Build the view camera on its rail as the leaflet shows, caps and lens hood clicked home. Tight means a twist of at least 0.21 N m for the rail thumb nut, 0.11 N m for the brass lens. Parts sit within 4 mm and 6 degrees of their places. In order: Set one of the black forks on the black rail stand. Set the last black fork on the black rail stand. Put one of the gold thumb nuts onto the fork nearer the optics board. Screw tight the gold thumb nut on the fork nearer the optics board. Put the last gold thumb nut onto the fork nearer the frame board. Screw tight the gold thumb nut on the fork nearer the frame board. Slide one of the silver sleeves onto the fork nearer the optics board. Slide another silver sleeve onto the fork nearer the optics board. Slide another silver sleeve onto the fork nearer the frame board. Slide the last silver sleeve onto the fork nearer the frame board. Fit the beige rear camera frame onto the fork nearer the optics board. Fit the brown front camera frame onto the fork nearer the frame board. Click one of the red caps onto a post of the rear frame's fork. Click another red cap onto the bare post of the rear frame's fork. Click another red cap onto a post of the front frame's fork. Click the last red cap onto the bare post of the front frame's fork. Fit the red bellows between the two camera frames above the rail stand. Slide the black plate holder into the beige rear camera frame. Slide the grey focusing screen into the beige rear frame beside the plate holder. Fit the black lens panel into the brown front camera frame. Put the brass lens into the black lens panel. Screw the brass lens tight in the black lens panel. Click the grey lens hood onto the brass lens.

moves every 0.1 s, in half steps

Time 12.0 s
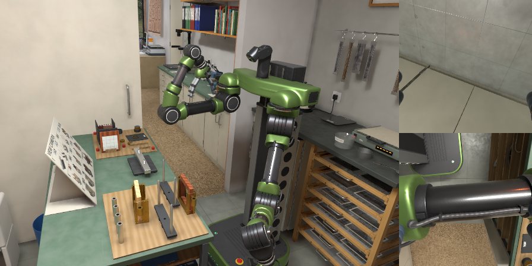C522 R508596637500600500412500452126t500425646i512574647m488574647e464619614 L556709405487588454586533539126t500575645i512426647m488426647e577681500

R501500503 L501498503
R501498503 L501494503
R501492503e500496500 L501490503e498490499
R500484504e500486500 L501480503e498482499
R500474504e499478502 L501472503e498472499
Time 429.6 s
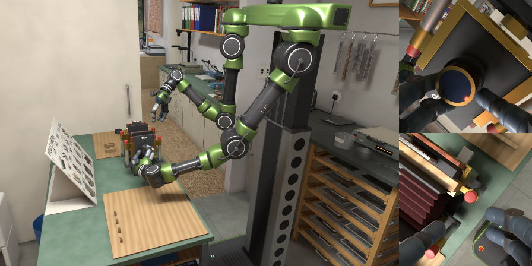C522 R450623599476597491545520587042t500470645i512529646m488529647e541623607 L438648555486478597416554500025t500519642i512469647m488484643e538611503

Lm500500501
hold
R501498503 Lt500496499i500513497
R500488504500502500500 Lt500499500i500504499
R493474512501504498500 L517518505t500501500i500499500m500499500
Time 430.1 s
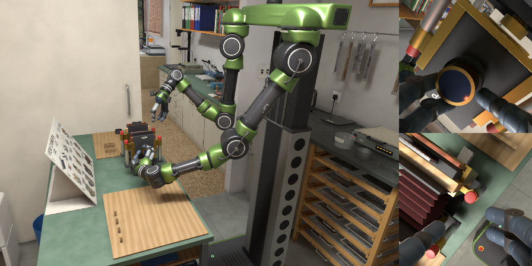C522 R450622599476597491545519587042t500470645i512529646m488529647e540623607 L438648555485478596416554500026t500519643i512468647m488484644e538611503

R478462534501510498500 L519520495t500502500i500498500m500498500
R458456561502514496500 L524522477495502502500t500503500i500497500m500496500
R438462589502522494500 L536522448491498501500t500505500i500497500m500495500
R426470608502530494500t500495500i500505500m500505500 L550518414485492500500t500510501i500496499m500487500
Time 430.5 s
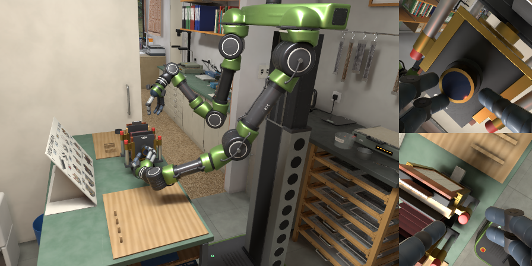C522 R442616611478597493554518583042t500470645i512529646m488529647e529622611 L441650550485482597416554497037t500523643i512463648m488476646e540612502

R422480613503534493500t500490500i500510500m500509500 L563502392476484501500t500510502i500498499m500489500
R423488611503536493500i500509500m500509500 L569478383471476501500t500508502i500501499m500490501
R423494611503538493500 L582470382461470499500t500505502i500505500m500495502
R420496617501544492500 L589462381455462495500i500505500m500499501
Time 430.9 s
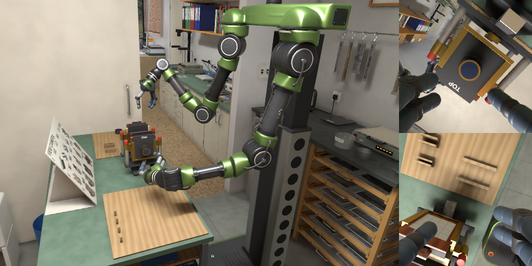C522 R428614630482598499571514569060t500461645i512538646m488538647e514618618 L452649530471501596418551475050t500533645i512464647m488466646e562620500

R416498623502548490500 L594458380447456492500
R412500626502550490500 L596456381443452486500m500501500
R410504627502552490500 L594458385443452481500
R410510627500552489500 L591460388443450477500
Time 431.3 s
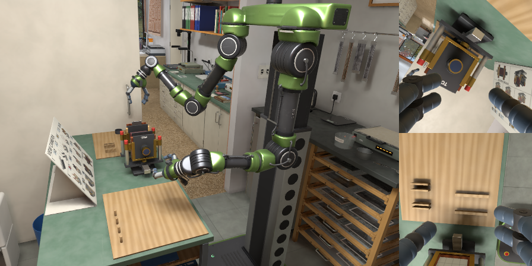C522 R413615651489599503589508546061t500460645i512538646m488538647e501611626 L467643510448534579434543438050t500534646i512467647m488467647e587623506

R412528622499552491500 L588460389444450473500
R417552615499552491500 L585460390446448469500
R430584599499550493500 L585460390448448464500
R447612578499548493500 L585462390451448461500
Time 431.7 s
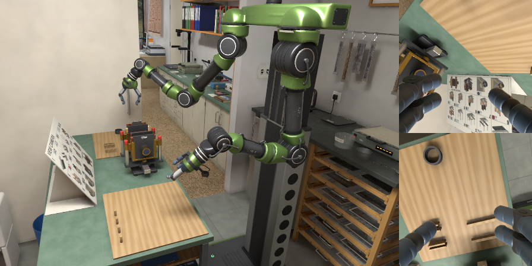C522 R399624670497600502598503517061t500460645i512538646m488538647e490602634 L482637491439565545464528411050t500534646i512467647m488467647e599622511

R466636553499544493500 L587460386453448455500
R482648529498540495500 L590462383457448452500
R493648512499534497500 L591460377462448450500
R499638502499528497500 L592460373466450450500
